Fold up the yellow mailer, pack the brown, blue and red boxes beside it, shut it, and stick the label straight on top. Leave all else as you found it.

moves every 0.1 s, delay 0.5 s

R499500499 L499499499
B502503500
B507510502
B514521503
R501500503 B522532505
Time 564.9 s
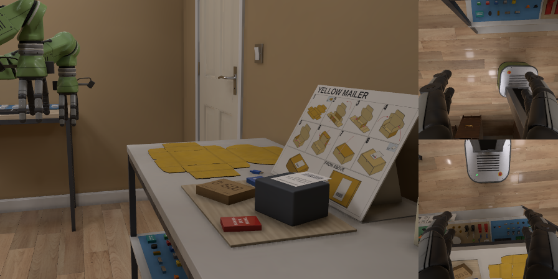C510 R388533532500600500478500597126t518426647i518574647m482574647r482426647e343496475 L379550629500600500522500402126t518574647i518426647m482426647r482574647e326504576

B528542506
B533549508
B536554508
B538557508
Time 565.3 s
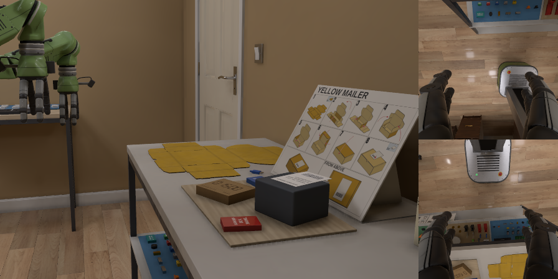C510 R389533535500600500477500597126t518426647i518574647m482574647r482426647e345496480 L380549632500600501523501403126t518574647i518426647m482426647r482574647e328504580

B538557508
B536554508
L499499499 B533549508
B529543507
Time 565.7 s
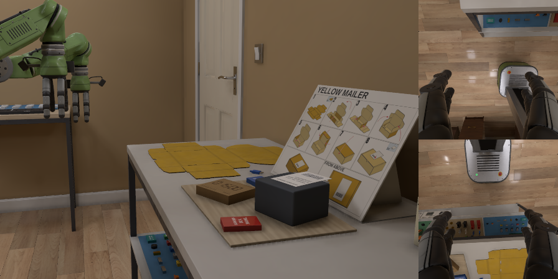C510 R398533560500600500475500597126t518426647i518574647m482574647r482426647e354496502 L386550656500600500525500403126t518574647i518426647m482426647r482574647e334504602

B524535505
B517525503
B509514502
hold
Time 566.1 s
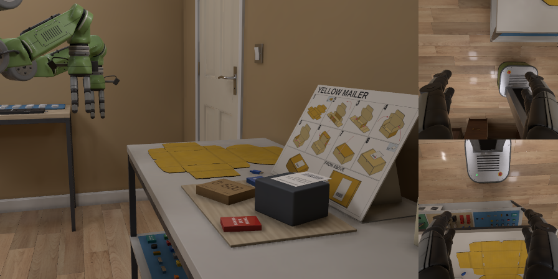C510 R406533587500600499473501596126t518426647i518574647m482574647r482426647e364496528 L393550683500600500527500404126t518574647i518426647m482426647r482574647e342504627

hold
hold
hold
hold
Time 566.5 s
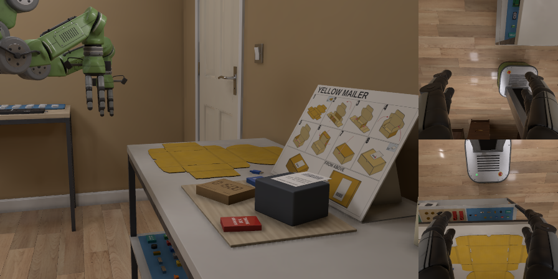C510 R410533601500600499472501596126t518426647i518574647m482574647r482426647e368496540 L396551697500600499528499404126t518574647i518426647m482426647r482574647e345504640

hold
hold
hold
hold
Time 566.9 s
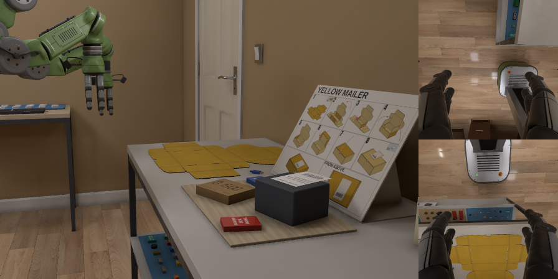C510 R410533599500600500472500596126t518426647i518574647m482574647r482426647e368496541 L395550696500600500528500404126t518574647i518426647m482426647r482574647e345504640

R499500498 L499499498
R499505499e500505500 L500504499e500505500
R500513500e500513500 L500513500e500514500
R500521500e500521500 L499521500e500521500
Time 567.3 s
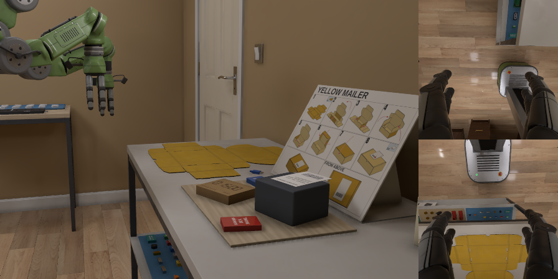C510 R410533601500600500472500596126t518426647i518574647m482574647r482426647e368496541 L396550697500600500528500404126t518574647i518426647m482426647r482574647e345504640

R500524500e500525500 L499524500e500524500
R499523499e500524500 L499523499e500524500
R499518499e500519500 L500518499e500520500
R499509499e500511500 L500509499e500512500
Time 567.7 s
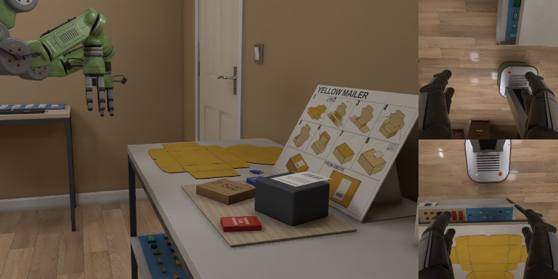C510 R410535600500600500472500596126t518426647i518574647m482574647r482426647e368498541 L395552696500600500528500404126t518574647i518426647m482426647r482574647e345507640

Le500504500
R499500499
hold
hold
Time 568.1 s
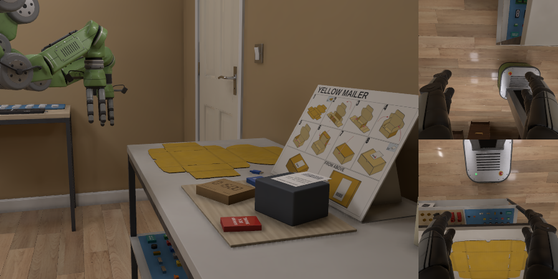C510 R410545600500600500472500596126t518426647i518574647m482574647r482426647e368508541 L395562696500600500528500404126t518574647i518426647m482426647r482574647e345516640

R514501497498495498500t500502500i500499500m500499500r500501500 L511499498500515497500t500498500i500502500m500502500r500498500
R529502495496490496500t500507500i500493500m500493500r500507500 L524498496501531495500t500493500i500507500m500507500r500493500
R538502494496488496500t500512500i500488500m500488500r500512500 L532497496502539494500t500488500i500512500m500512500r500488500
R538502494496488496500t500511500i500489500m500489500r500511500 L533497496502540494500t500489500i500511500m500511500r500489500
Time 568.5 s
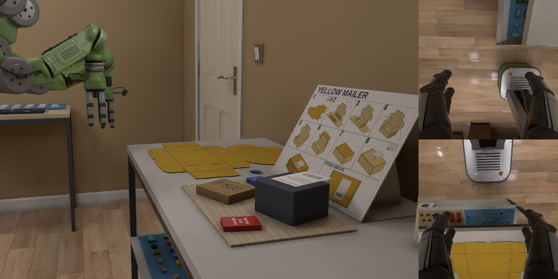C510 R410545600500600500472500596126t518426647i518574647m482574647r482426647e368509541 L396563696500600500528500404126t518574647i518426647m482426647r482574647e346517640

R538502494496487495500t500509499i500491499m500491499r500509499 L532497496502540493500t500491500i500505500m500505500r500495500
R537502494495487494500t500505502i500488502m500488502r500512502 L531496495504539493500i500504500m500504500r500496500
R537501494495487494500t500494500i500500499m500500499r500500499e515508512 L530496495505539493500t500503501i500506501m500506501r500494501e506505503
R537501493495488494500t500498500i500501500m500501500r500499500 L530496495506539493500t500490502i500527501m500527501r500473501
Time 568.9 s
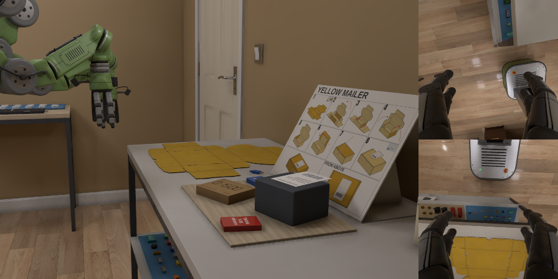C510 R419546599504600496462505592118t518433647i518567647m482567647r482433647e372510545 L404562695505600500494501400118t518567647i518433647m482433647r482567647e348519642

R537502493496488495500t500501499i500503499m500503499r500497499 L531497495508539493500t500501500i500501500m500501500r500499500
R537502494496487495500t500506501i500492501m500492501r500508501e515503508 L532496496509538494500t500492500i500509500m500509500r500491500
R537502494496487494500t500520500i500470499m500470499r500530499 L531497496510538494500t500504498i500488498m500488498r500512498
R537501494496487494500t500501500i500501500m500501500r500499500 L531496495511538494500
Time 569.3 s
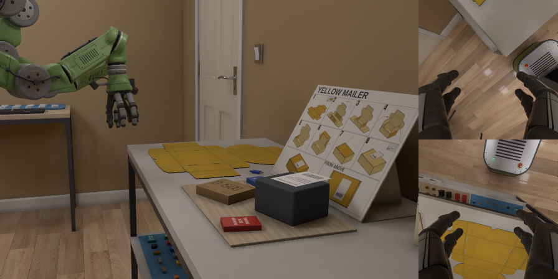C510 R435547597511599491447514583099t518440648i518555648m482555648r482445648e379513551 L417561694514599500442508419103t518559647i518441647m482441647r482559647e353520645

R537501493496487494500t500497499i500509499m500509499r500491499 L530497495512538494500
R537501493495487494500 L531496495513538495500
R537502494495487494500t500496499 L531497495514537496500i500498500m500498500r500502500
R537502494496487494500 L531497495515536496500
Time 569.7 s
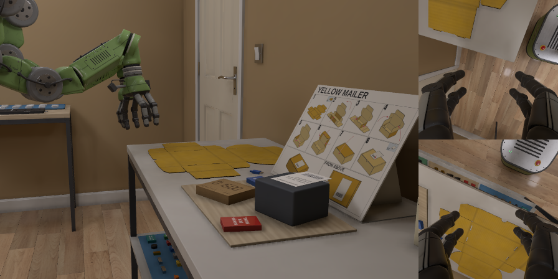C510 R451548594518597487434522572088t518445648i518549648m482549648r482451648e385515555 L430560692522598501410521463088t518554648i518451648m482451648r482549648e358522647

R537502494496487494500 L531497495517536496500
R537502493496488494500 L531496495518536497500
R537501493496488494500 L531496494518536498500
R537501493496487494500 L530496495518535499500
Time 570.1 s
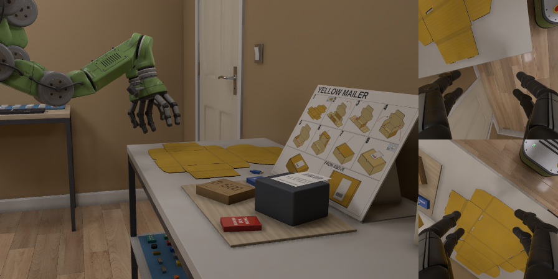C510 R467549592527595485424531557098t518443647i518557647m482557647r482443647e393519558 L444559691530595504406529518099t518558647i518443646m482443646r482557646e363524648

R537502493495487494500 L530497495520535499500
R536502493495487494500 L531497495521535500500
R536502493496487495500 L531497495521534501500
R537502494496487495500 L531496495522533502500
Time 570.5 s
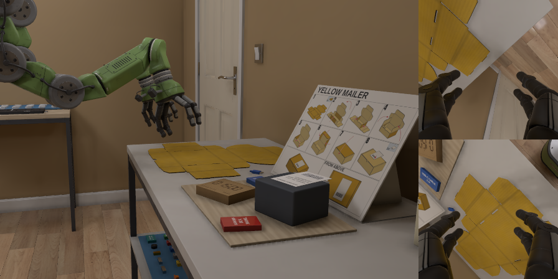C510 R482550589536592485418539542100t518442647i518558647m482558647r482442647e399520559 L457558689537592510429521567100t518558647i518442647m482442647r482558647e369525649

R537502494496487494500 L531496494523533503500
R537501494496487494500 L531496495523533503500
R537501493496487494500 L530497495523532504500
R537501493496487494500 L530497495524531505500
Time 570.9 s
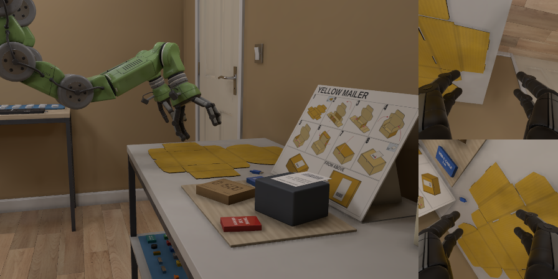C510 R498551587544589486414546523100t518442647i518558647m482558647r482442647e406520560 L470557688543589515471498596100t518558647i518442647m482442647r482558647e376525649

R536502493496487494500 L531497495525531507500
R537502493496487494500 L531496495525531508500
R537502494496487494500 L531497495525530509500
R535503494496488495500 L530497495524529509500
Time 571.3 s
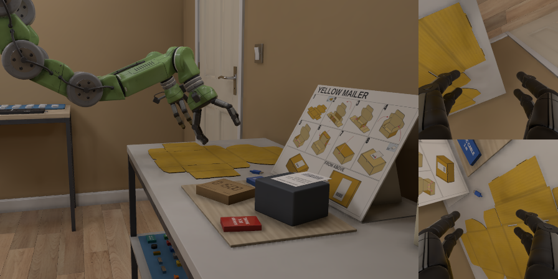C510 R514552584552585489415552505100t518442647i518558647m482558647r482442647e413518560 L484556686547585522517467593100t518558647i518442647m482442647r482558647e383522648

R524509495497491496500e512491499 L527500495523526509500e522490496
R512516496498495497500 L522506496520522508500
R501523498499497498500 L510520497513514505500
R497522499 L499528498
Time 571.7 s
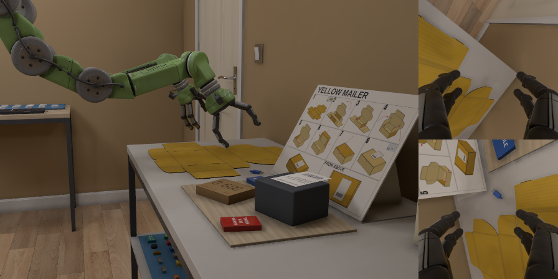C510 R529554582559581494419558487100t518442647i518558647m482558647r482442647e421514558 L497555684549582530556444560100t518558647i518442647m482442647r482558647e392518646

R495516499 L494523499
L496509500
hold
hold
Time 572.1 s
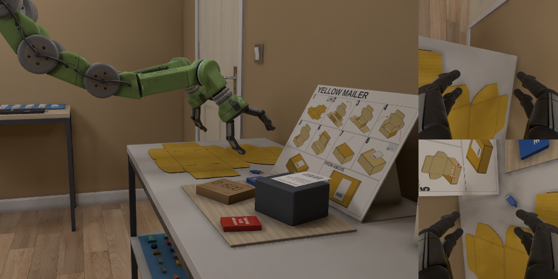C510 R537560580562579496423560478100t518442647i518558647m482558647r482442647e424512558 L507558683551578536576440523100t518558647i518442647m482442647r482558647e399515645

hold
hold
L498498499
R498498500
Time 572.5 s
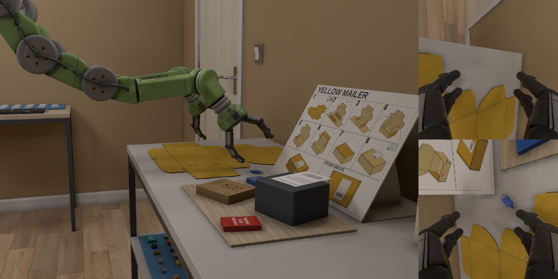C510 R536564580562578497423560477100t518442647i518558647m482558647r482442647e423514557 L505564683551578537576440522100t518558647i518442647m482442647r482558647e397517644

hold
L498499500
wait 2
R498509499 L499509499
R498517499 L498517499
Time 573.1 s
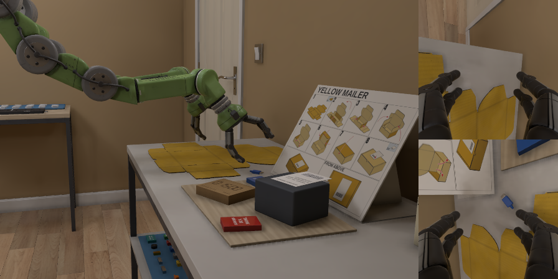C510 R536564580562578497423560477100t518442647i518558647m482558647r482442647e423514557 L505564683551578537576439523100t518558647i518442647m482442647r482558647e397517644

R498518499 L498518499
R498511499 L498511499
R495506498 L496506499
R492505498 L492506498
R485504496 L485505496
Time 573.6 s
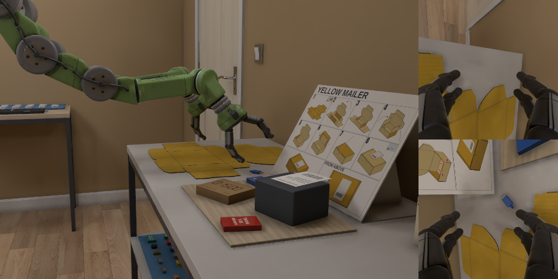C510 R535566580562578497423560477100t518442647i518558647m482558647r482442647e423515557 L505566682551578537576440523100t518558647i518442647m482442647r482558647e397517644

R478503495m500506499 L478504495m500494499
R473502493m500508499 L473502494m500490499
R471502494m500510499 L471502494m500488499
R469502494m500511499 L469503493500500501500m500488499
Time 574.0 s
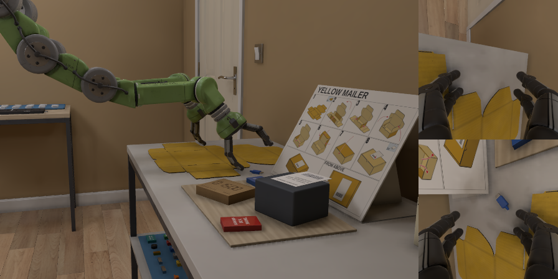C510 R534570580562578497423560477100t518442647i518558647m482554647r482442647e422516557 L504570682551578537576439523100t518558647i518442647m482446647r482558647e396518644

R467503493m500511499 L467503493i500498500m500487499
R465503492m500512498 L465504493m500486498
R464503492m500513498 L463504493m500485498
R463503492e469517490 L462504493m500485497e480508496
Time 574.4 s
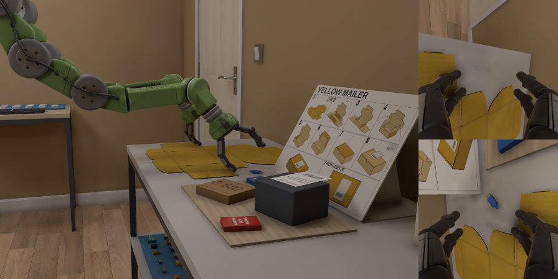C510 R526570578563578497424560477099t518442647i518557647m482552647r482442647e413523554 L496570680551578537576439523099t518558647i518443647m482448647r482558647e387525642

R462504492m500514498e482510494 L462504492m500484497e467515493
R463504492m500514497e469513490 L464504492m500483497e480511496
R465504492e481508494 L465505493m500484497e468514493
R468505493m500514497e472510490 L467505494m500483497e481506496
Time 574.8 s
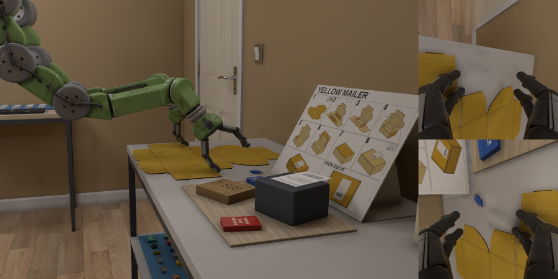C510 R514570575563578497424561478100t518442647i518558647m482554647r482442647e400529550 L484570678551578536576439523100t518558647i518442647m482447647r482558647e375532640

R471505494e484504494 L470505494m500483496e472508494
R474505494m500514497e477504491 L474505495m500482496
R478505495e480503493 L478505496
R486505497e487503495 L486505498m500481496
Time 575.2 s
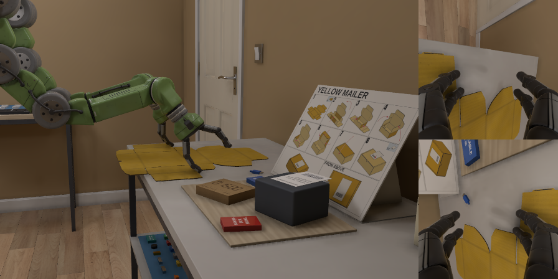C510 R500570572563578497424561478100t518442647i518558647m482556647r482442647e388534546 L470570675551578536576440523101t518558647i518442647m482445647r482558647e362537637

R493505498m500515497e495502498 L493505499m500481495
Rm500516497e498501499 Lm500480495
hold
R498503499m500517496 L498503500t500496500i500502500m500493499r500497500
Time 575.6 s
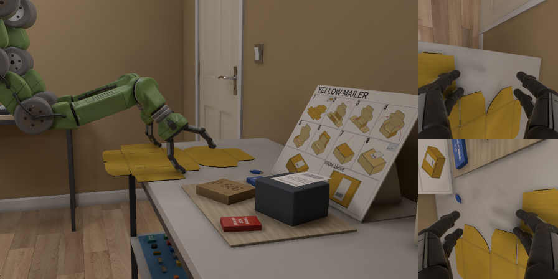C510 R489570570563578497424560478100t518442647i518558647m482556647r482442647e379535543 L459570672551578536576439523101t518558647i518442647m482445647r482558647e353539635

R500493500 L499495500t500491500i500508500m500506500r500491500
R502484502500502501500m500517496 L500486499t500488500i500511500m500511500r500488500
R501485511505513504500 L498481492499501500500t500490500i500511500m500512500r500488500
R498493520510526509500m500494502 L492485483498501502500t500494500i500511500m500511500r500495500
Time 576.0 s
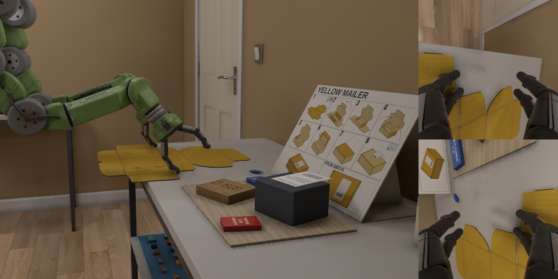C510 R487570570562578497423560478100t518442647i518558647m482556647r482442647e378536543 L457570672551578536576440523101t518558647i518442647m482445647r482558647e352539635

R496500525512533512500m500488503 L485492472496502504500t500496500i500505500m500505500r500495500
R496501526513536513500m500487503 L480498464495503504500t500496500i500505500m500504500r500496500
R496502526513536513500 L477501459494503505500t500502501i500507500m500507500r500492500
R496502526514536513500m500496501 L476501458493502505500t500487498i500527495m500526495r500473495
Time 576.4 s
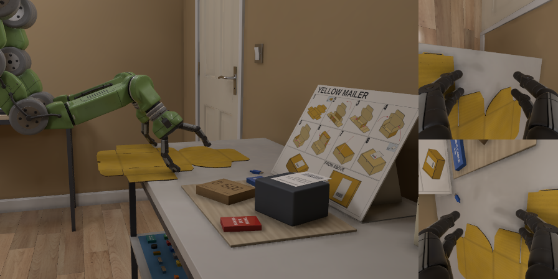C510 R488566570561579496422559480100t518442647i518558647m482571644r482442647e382534544 L458567672550578536577440523083t518548647i518450647m482451646r482549647e353538635

R496503525514536514500 L476501458493502506500t500496500i500505500m500506500r500494500
R496503525514537514500 L476502458493503506500t500499500i500494501m500494501r500505501
R496503525514536514500 L477502457493503505500i500486502m500485502r500514502
R495503524513535513500 L477502457493503505500t500503500e491501499
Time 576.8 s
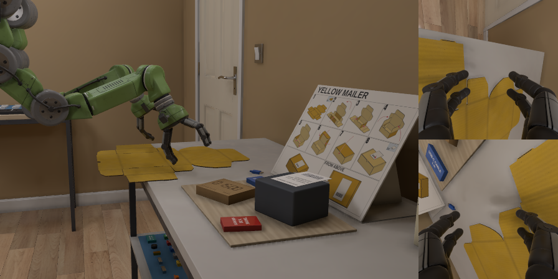C510 R486567580543589486416545528100t518442647i518558647m482561646r482442647e395527554 L451564660548582530580445524069t518543647i518457647m482458646r482543646e348538633

R494504523512532511500 L476501457493503506500
R492506522510526509500 L477503459493503506500
R489510521507515506500 L482507464
R486512519503506502500 L488512472497501502500
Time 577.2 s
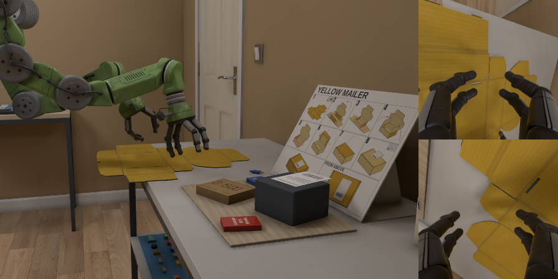C510 R484569591518598488436521574100t518442647i518558647m482558647r482442647e408517561 L442565642542588521585453525059t518539647i518464647m482465647r482535647e342537632

R489509512 L493510483
hold
R499500500
R500500499 L500499500500500500500
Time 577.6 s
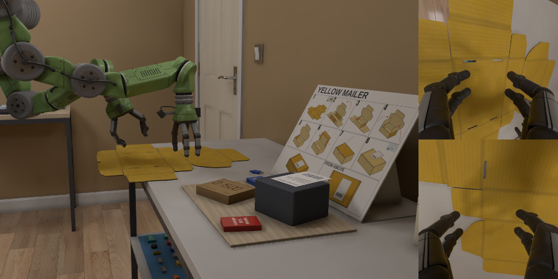C510 R481571601501600499470501595100t518442647i518558647m482558647r482442647e413512564 L433566625537592512588461526065t518541647i518459647m482459646r482541647e339537632

B499500500
B490500500
B475500500
B461500500
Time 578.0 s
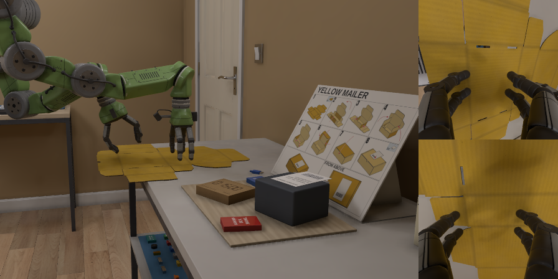C510 R478574605500600500472500596100t518442647i518558647m482558647r482442647e412513565 L430569620536593510589462526065t518541647i518459647m482459646r482541647e338537633

B456500500
L494497498 B462500500
B476500500
hold
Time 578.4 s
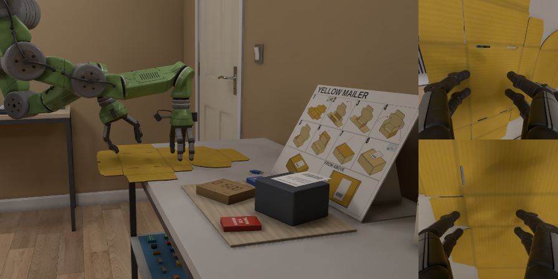C510 R477575605500600500472500596100t518442647i518558647m482558647r482442647e408513564 L429570619536593510589463526065t518541647i518459647m482459646r482541647e334537632

hold
hold
hold
hold
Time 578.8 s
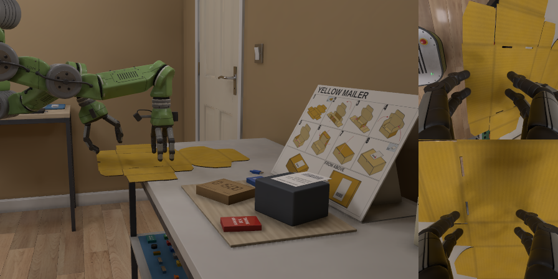C510 R459573599501600500472500596100t518442647i518558647m482558647r482442647e393513560 L411568614537592511589461526066t518541647i518459647m482459646r482541647e319537627

hold
hold
hold
hold
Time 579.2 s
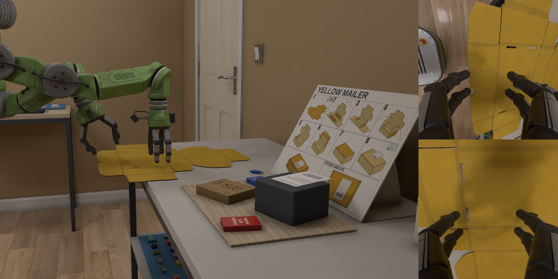C510 R461575600499600500472500596100t518442647i518558647m482558647r482442647e394513560 L413570615535593510589463526066t518541647i518459647m482459646r482541647e320537627

hold
R498505498 L498505499500501500500
R496511497500501500500 L496511497
R496514496 L496515498
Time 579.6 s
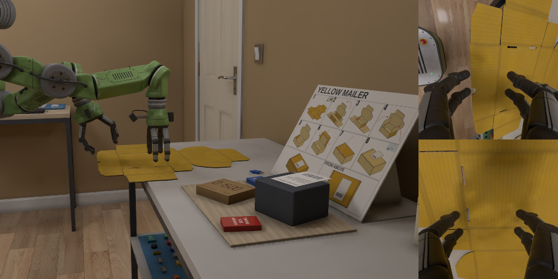C510 R459574600500600500472500596100t518442647i518558647m482558647r482442647e394513560 L411569614536593511589462526066t518541647i518459647m482459646r482541647e319537627

R498513497 L498516499
R499512498 L501519500
R498515499 L503521501
R498516499 L508517502
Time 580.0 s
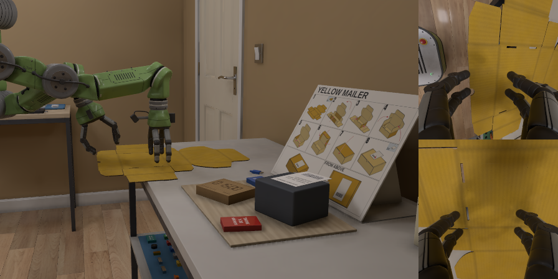C510 R460576599500600500472500596100t518442647i518558647m482558647r482442647e393514560 L412571614536593510589463525066t518541647i518459647m482459646r482541647e319538628

L512510503
Rt500501500 L514497503
L512486504
Rr500501501 L511478503
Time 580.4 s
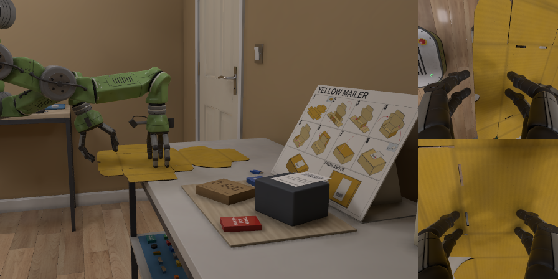C510 R459578599501600500473500596101t518442647i518558646m482558647r482442646e393514559 L411578614536593510589462525066t518541647i518459647m482459646r482541647e317538628

Rt500502501 L512476503
L515475504m500503500
L519477504m500505500
Ri500501501 L522480505i500506499m500507500
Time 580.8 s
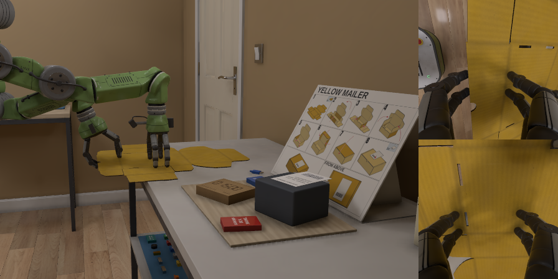C510 R459578599501600501473500596101t518441646i518558646m482558647r482441646e393514559 L415580615536593510589462525066t518541647i518459647m482459646r482541647e321539627

Rr500502501 L525484506500500500500i500507499
L527488507i500508499m500508500
L528493508i500508500m500509500
R497516498t500502500 L529498508i500509500m500510500
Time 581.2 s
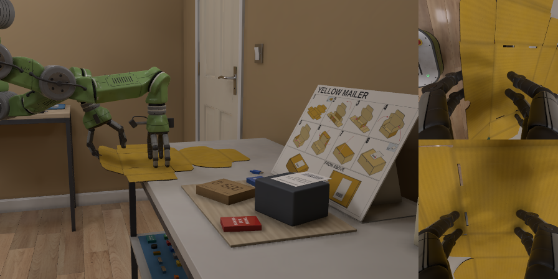C510 R460578599501600501474500596101t519441647i518558646m482558647r482441646e394514560 L419571616536593510589462525070t518541647i518455647m482454646r482541647e327537626

Ri500500501 L529504508
Ri500500502r500502502 L527509507m500508500
Rm500499500 L524511506
Rt499502501 L516509505
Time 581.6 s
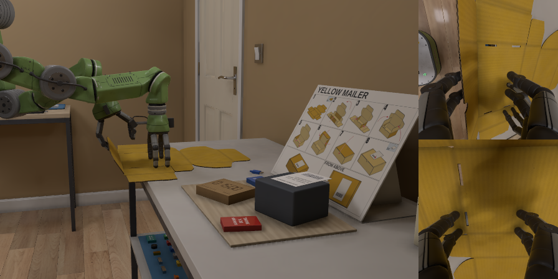C510 R460578599501600500474500596101t519442647i518558646m482558647r482442646e394514560 L428565619536593510589463525069t518541647i518456646m482455646r482541647e337535624

Rt499501500 Li500504501
Rt500499500 L504503501
L502502500
Rr500502501 L493497498
